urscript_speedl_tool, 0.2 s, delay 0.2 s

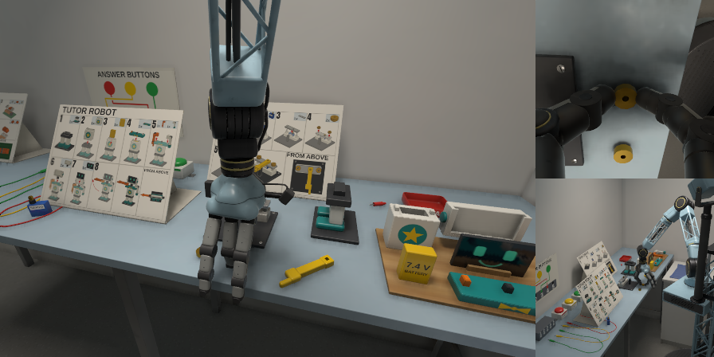R -54 345 401, -1 100 -5, -24 -5 -97, 18, tips 0 -21 175, 30 95 176, 0 20 178, -30 95 176. Base. Camera 369, 0 41 91, 100 0 0

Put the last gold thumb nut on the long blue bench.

speedl(in_tool([0.000, 0.000, 0.000, 0.00, 0.00, 0.00]), a=5)
rq_move(224)
set_thumb([0.000, -0.030, 0.005])
set_index([0.000, 0.000, 0.000])
set_middle([0.000, 0.052, 0.011])
set_ring([0.000, 0.000, 0.000])
set_base([0.000, 0.000, 0.00])
